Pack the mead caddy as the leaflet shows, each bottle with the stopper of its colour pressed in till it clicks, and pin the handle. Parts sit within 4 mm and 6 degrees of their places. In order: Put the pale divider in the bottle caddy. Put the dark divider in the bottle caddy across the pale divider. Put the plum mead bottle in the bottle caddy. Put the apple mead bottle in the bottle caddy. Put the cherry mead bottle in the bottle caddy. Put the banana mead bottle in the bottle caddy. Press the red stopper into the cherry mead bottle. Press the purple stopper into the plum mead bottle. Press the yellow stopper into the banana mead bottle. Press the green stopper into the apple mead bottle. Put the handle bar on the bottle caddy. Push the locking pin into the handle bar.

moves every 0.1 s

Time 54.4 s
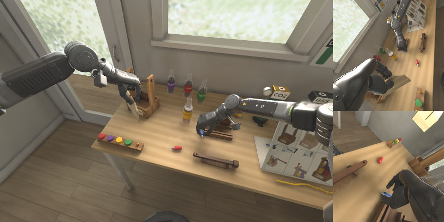C546 R549653357501600500400501505012t515527624i515565626m506543574r490540566l479539559e607567302 L468591352500600500414500450001t516462624i524447626m506447625r490457556l478459551e389554290 E495546

Rt500503499i500497499r500499500l500501500
Rt500500501i499502500m500500501r500500501l500500501
hold
L500499499
hold
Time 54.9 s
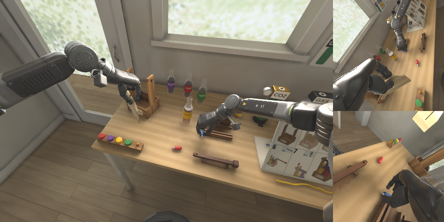C546 R549653357501600500400501505010t515529625i515564625m507544575r490540566l478539560e607567302 L468592352500600500414500450001t516462624i524447626m507446625r490457556l478459551e389554290 E495546

hold
L500499499
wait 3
R500508499
R500517499500499501500
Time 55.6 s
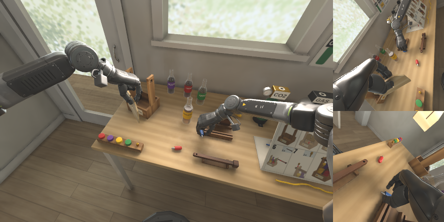C546 R549655357501600500400501505010t515529625i515564625m507544575r490540566l478539560e607567302 L468592352500600500414500450001t516462624i524447626m507446625r490457556l478459551e389554290 E495546

R499518499
R499513499
hold
hold
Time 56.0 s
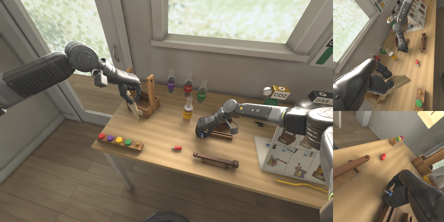C546 R549660357500600500400500504010t515529625i515564625m507544575r490540566l478539560e605572302 L468592352500600500414500450001t516462624i524447626m507446625r490457556l478459551e389554290 E495546

R500499499
Rt500505499i500498500
Rt500507499i500496500
hold
Rt500504500i501496500 Lt499491497
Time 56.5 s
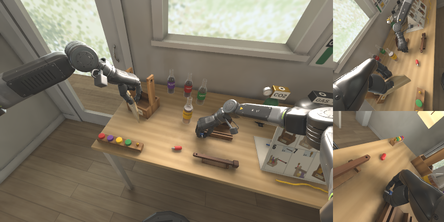C546 R549660357500600500400500504003t515534624i515561625m507543574r490540566l478539560e605572302 L468592352500600500414500450001t516462624i524447626m507446625r490457556l478459551e389554290 E495546

Rt500503500i501496500
Rt500503500i501496500
Rt500504500i500496500
Rt500502499i500498499r500500499l500500499
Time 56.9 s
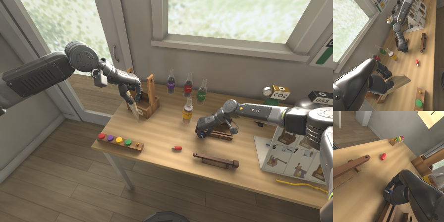C546 R549660357500600500400500504000t515537625i516557626m507543574r490540566l478539560e605572302 L468592352500600500414500450001t515462624i524447626m507446625r490457556l478459551e389554290 E495546

Rt501506498i501494498m500500497r500500497l501501498
Rt500507497i501492497l501500497
Rt500508497m500500497r500500497l501500497
Rm500500497r500500497
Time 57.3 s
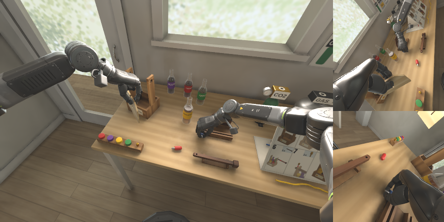C546 R549660357500600500400500504000t515538624i516557625m507544572r490540563l479539557e605572302 L468592352500600500414500450001t515462624i524447626m507446625r490457556l478459551e389554290 E495546

Rt501507498m500500497r500500497l501500498
Rm500500497r500500497l500500498
hold
Rm500500497r500500497l500500498
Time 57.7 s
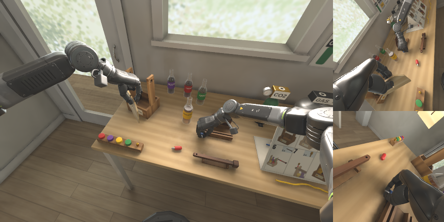C546 R549660357500600500400500504000t515538624i516557625m507544568r490540560l479539554e605572302 L468592352500600500414500450001t515462624i524447626m507446625r490457556l478459551e389554290 E495546

R497498499
R493496499m500500497r500501498l500501498
R487495499
R481495499m500501497l500501499
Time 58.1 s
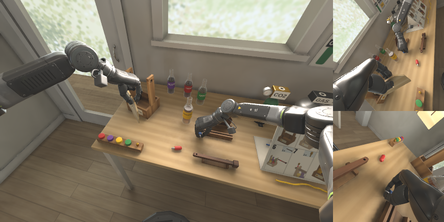C546 R546659357500600500400500504000t515538624i516557625m507544565r491540558l479540552e604571303 L468592352500600500414500450001t515462624i524447626m507446625r490457556l478459551e389554290 E495546

R477497499r499501499l500501499
R475497500500501500500
R474498499
R473498499r500502499l500501499
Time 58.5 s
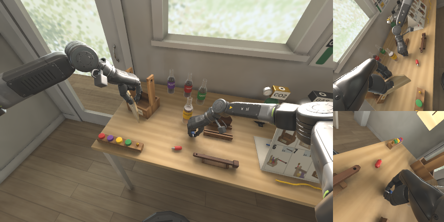C546 R537659357500600500400500505000t515538624i516557625m507545563r490541557l478541551e600571306 L468592352500600500414500450001t515462624i524447626m507446625r490457556l478459551e389554290 E495546

R473499499
R473499499
R476499499
R480500499
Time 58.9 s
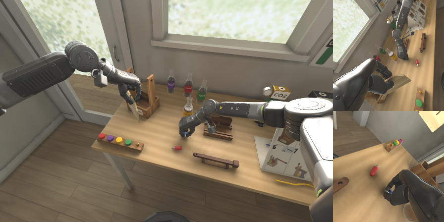C546 R525659357500600500400500505000t515538624i516557625m507545563r490543556l478542551e594571310 L468592352500600500414500450001t515462624i524447626m507446625r490457556l478459551e389554290 E495546

R486501500
R490502499
R493501499
R497500499
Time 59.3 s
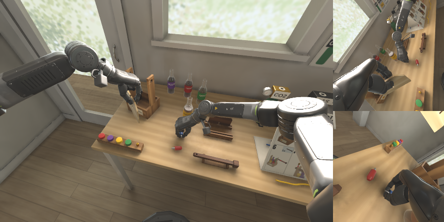C546 R521660357500600500400500505000t515538624i516557625m507545563r490543556l478542551e591572311 L468592352500600500414500450001t515462624i524447626m507446625r490457556l478459551e389554290 E495546

Rt501504499i501496499
Rt500499500i500499500
Ri500501500
Rt500498500i500502500
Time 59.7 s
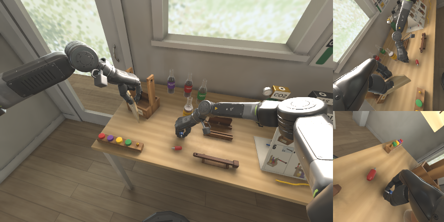C546 R521660357500600500400500505000t515536624i516558625m507545563r490543556l478542551e590572311 L468592352500600500414500450001t515462624i524447626m507446625r490457556l478459551e389554290 E495546

Rt500498500i500503500
Rt500498500i499503500
Rt500494500i499506500m500499504r500499504l500499503
Rt500494500
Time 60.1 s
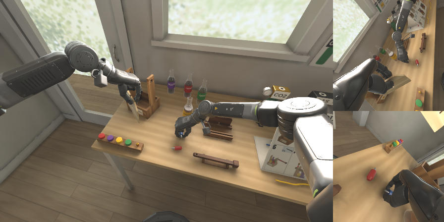C546 R521660357500600500400500505005t515533624i515561625m507545564r490543557l478542551e590572311 L468592352500600500414500450001t515462624i524447626m507446625r490457556l478459551e389554290 E495546

Rm500499508r500498507l501498506
Rm499500505l500499503
R500494499m499501504r500501503l500500503
R500484499m500500502r500500502l500500502
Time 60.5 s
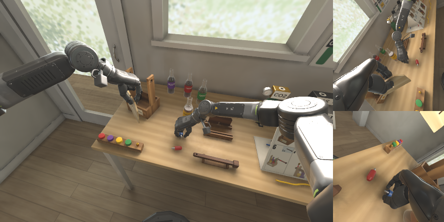C546 R521659357500600500400500505011t515529624i515565626m506544571r490541564l478540557e591571311 L468592352500600500414500450001t515462624i524447626m507446625r490457556l478459551e389554290 E495546

R501474499m500500502r500500502
R501470498m500500502r500499502
R504466494m500500502l501500501
R509460488
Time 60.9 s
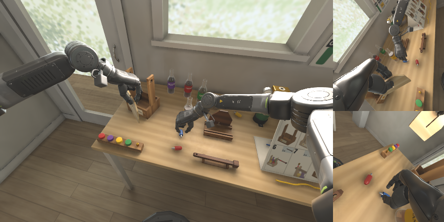C546 R522646356500600500400500505011t515529624i515565626m506544574r490541566l478540559e595563311 L468592352500600500414500450001t515462624i524447626m507446625r490457556l478459551e389554290 E495546

R514455483
R517454480l500499501e526466485
R518454479
R518455479 L500499499
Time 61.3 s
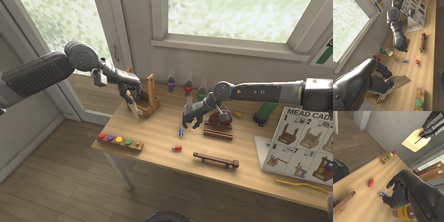C546 R529627348499600500400499505011t515529624i515565626m506544574r490540566l478539560e605549304 L468591352500600500414500450001t515462624i524447626m507446625r490457556l478459551e389554290 E495546

R515461483
R511472487
R506483492
R502492496
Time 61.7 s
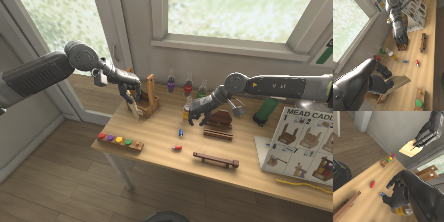C546 R533617344500600500400500505011t515529624i515565626m506544574r490540566l478539560e612543298 L468591352500600500414500450001t515462624i524447626m507446625r490457556l478459551e389554290 E495546

hold
hold
hold
R498497499500500501500
R495494500501501504500
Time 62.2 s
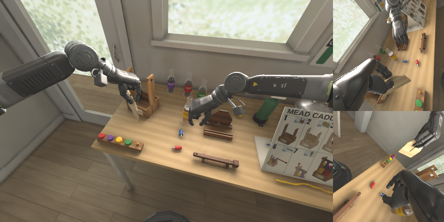C546 R533617344498600500400499505011t515529624i515565626m506544574r490540566l478539560e612543298 L468591352500600500414500450001t515462624i524447626m507446625r490457556l478459551e389554290 E495546

R490489501502502508500
R485483502503504512500e506503495
R481475504505506516500e506501494
R480468508506508520500e509503491
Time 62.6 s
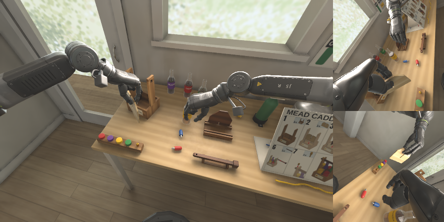C546 R526610346481598506403480511011t515529624i515565626m506544574r490540566l478539560e614544296 L468592352500600500414500450001t515462624i524447626m507446625r490457556l478459551e389554290 E495546

R480462510507510523500e512506488
R484454514508513524500e513506486
R490448518509517525500e514507484
R499445522508521525500e515509482
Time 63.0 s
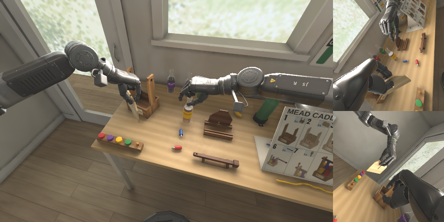C546 R519590354452585523419447525011t515529624i515565626m506544574r490540566l478539560e619546291 L468591352500600500414500450001t515462624i524447626m507446625r490457556l478459551e389554290 E495546

R509442524508524525500e515507480
R521445526507527523500
R532451526505530519500
R540457524502531515500e513506479
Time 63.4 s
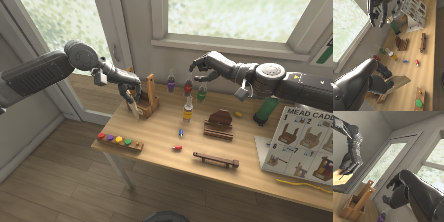C546 R528567366444566551452425545011t515529624i515565626m506544574r490540566l478539560e626548282 L468591352500600500414500450001t515462624i524447626m507446625r490457556l478459551e389554290 E495546

R545465521500530510500e511505481
R549475517496529506500e510505482
R550484511493527502500e509505483
R548493503489524499500e508503483
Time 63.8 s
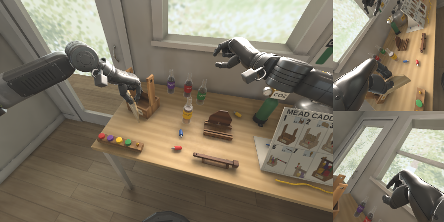C546 R549559373463566565479426564011t515529624i515565626m506544574r490540566l478539560e630551274 L468592352500600500414500450001t515462624i524447626m507446625r490457556l478459551e389554290 E495546

R544502495486521497500e507501484
R540506487483517495500e507501485
R535511479481513493500e506501485
R528514472479509492500e505500486
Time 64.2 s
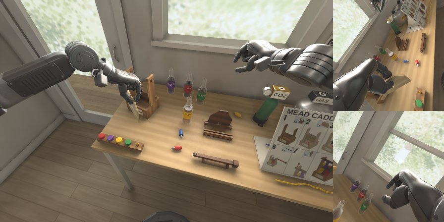C546 R566564367482583553491445583011t515529624i515565626m506544574r490540566l478539560e633551267 L468592352500600500414500450001t515462624i524447626m507446625r490457556l478459551e389554290 E495546

R522515467479505492500e505500487
R517514463479501492500e504500487
R513513461479498492500e504500488
R509510461481496493500
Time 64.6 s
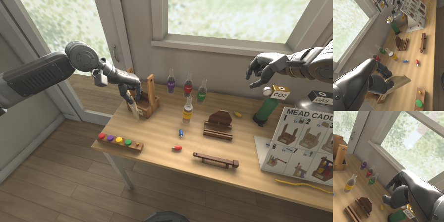C546 R574570351493596527487472595011t515529624i515565626m506544574r490540566l478539560e634551261 L468591352500600500414500450001t515462624i524447626m507446625r490457556l478459551e389554290 E495546

R506508463482494494500
R505506465484494495500
R503504470487494496500
R501502475490494496500
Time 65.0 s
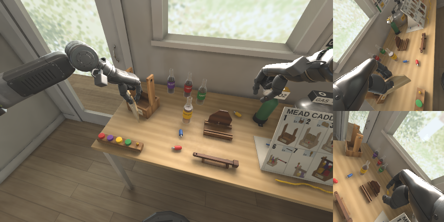C546 R576573337498600506478493597011t515529624i515565626m506544574r490540566l478539560e635551257 L468591352500600500414500450001t515462624i524447626m507446625r490457556l478459551e389554291 E495546

R501501481493495497500
R500500487495497498500
hold
hold
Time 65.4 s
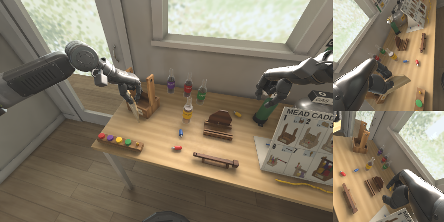C546 R577574332500600500474500597011t515529624i515565626m506544574r490540566l478539560e636551256 L468591352500600500414500450001t515462624i524447626m507446625r490457556l478459551e389554291 E495546

hold
R499499499 L480501492500498500500
L461503485501495499500
R498498498500500500500 L449505481501493499500
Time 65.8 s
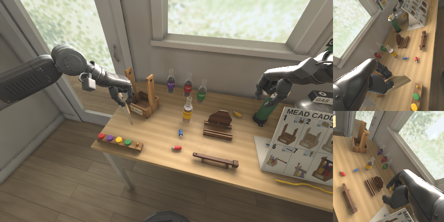C546 R577574332500600500474500597011t515529624i515565626m506544574r490540566l478539560e635551256 L461592350500600500415500447001t515462624i524447626m507446625r490457556l478459551e383555285 E495546

L450504480501494499500e469502460
Re500501500 L451504481500494499500e474500459
L452504482500494499500e476499460
L452506482500493500500
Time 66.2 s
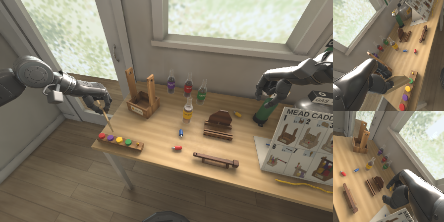C546 R577574332500600500474500597011t515529624i515565626m506544574r490540566l478539560e636551256 L439595342502600502421502439001t515462624i524447626m507446625r490457556l478459551e372556269 E495546

L453504482501493500500
L454505482500494500500
L456504484500495499500
L462503486500495499500
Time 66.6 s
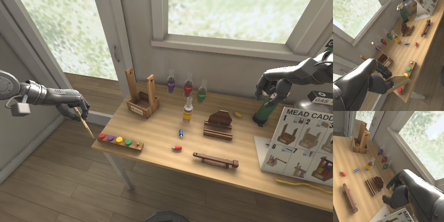C546 R577574333500600500474500597011t515529624i515565626m506544574r490540566l478539560e636551257 L421597335502600503427504432001t515462624i524447626m507446625r490457556l478459551e366556252 E495546

L469503489500496500500
L479502492500497500500
L486501495
hold
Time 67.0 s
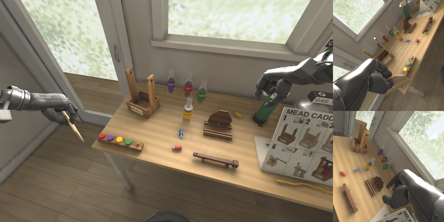C546 R577574333500600500474500597011t515529624i515565626m506544574r490540566l478539560e636551257 L412598332503600503429504429001t515462624i524447626m507446625r490457556l478459551e364556244 E495546

hold
L500499500
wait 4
L500500501
hold
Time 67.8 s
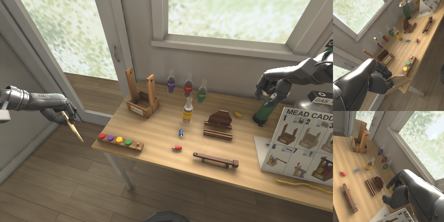C546 R577574333500600500474500597011t515529624i515565626m506544574r490540566l478539560e636551257 L412598332502600503429504429001t515462624i524447626m507446625r490457556l478459551e364556244 E495546

hold
hold
B502498500
L500499500 B508493500
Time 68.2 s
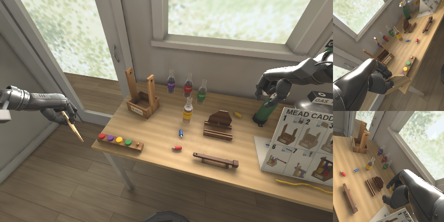C546 R577574333500600500474500597011t515529624i515565626m506544574r490540566l478539560e636551257 L412598332502600503429504429001t515462624i524447626m507446625r490457556l478459551e364556244 E495546

B517484500
B526476500
B534469500
B541463500
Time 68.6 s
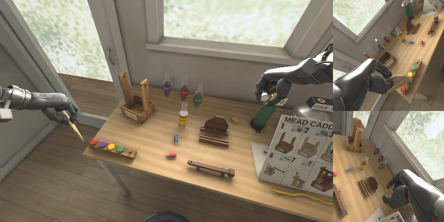C546 R577574333500600500474500597011t515529624i515565626m506544574r490540566l478539560e635551255 L413598333503600503429504429001t515462624i524447626m507446625r490457556l478459551e363556244 E495546

B546458500
B550455500
B550454500
B549455500
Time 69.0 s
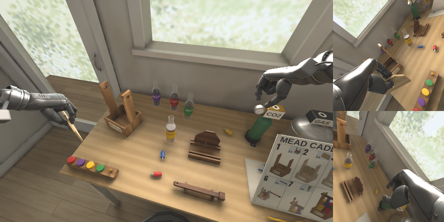C546 R577574332500600500474500597011t515529624i515565626m506544574r490540566l478539560e634551254 L412598332502600503429504429001t515462624i524447626m507446625r490457556l478459551e361556241 E495546

B547457500
B543462500
B536467500
B529473500
